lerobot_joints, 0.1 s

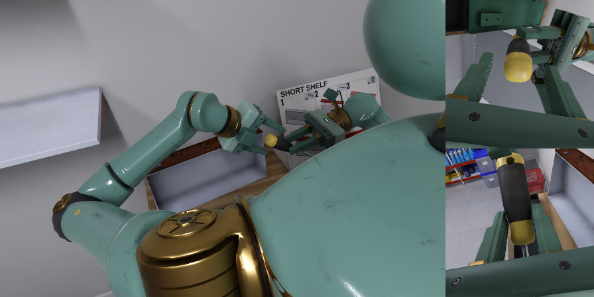R joints 24 29 -24 115 -105 82 -76, 378 -38 1121, -6 97 -25, 100 6 1, 29. L joints 59 42 -55 126 -112 72 56, 371 19 1159, 4 -79 -61, 3 -61 79, 61. Torso joints 427. Base. Camera -80 230 1568, 74 -15 -66, -25 -97 -7
{"right_j1.pos": 24.3, "right_j2.pos": 28.9, "right_j3.pos": -23.8, "right_j4.pos": 115.0, "right_j5.pos": -104.7, "right_j6.pos": 82.5, "right_j7.pos": -75.8, "right_grip.pos": 27, "left_j1.pos": 59.4, "left_j2.pos": 42.1, "left_j3.pos": -54.8, "left_j4.pos": 125.8, "left_j5.pos": -112.4, "left_j6.pos": 72.0, "left_j7.pos": 55.5, "left_grip.pos": 55, "t1.pos": 427.2, "forward.pos": 0.0, "left.pos": 0.0, "turn_left.pos": 0.0}

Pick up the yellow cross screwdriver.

{"right_j1.pos": 24.3, "right_j2.pos": 28.9, "right_j3.pos": -23.7, "right_j4.pos": 115.1, "right_j5.pos": -104.7, "right_j6.pos": 82.5, "right_j7.pos": -75.8, "right_grip.pos": 0, "left_j1.pos": 58.4, "left_j2.pos": 38.1, "left_j3.pos": -57.8, "left_j4.pos": 123.8, "left_j5.pos": -116.9, "left_j6.pos": 70.4, "left_j7.pos": 57.2, "left_grip.pos": 55, "t1.pos": 427.2, "forward.pos": 0.0, "left.pos": 0.0, "turn_left.pos": 0.0}
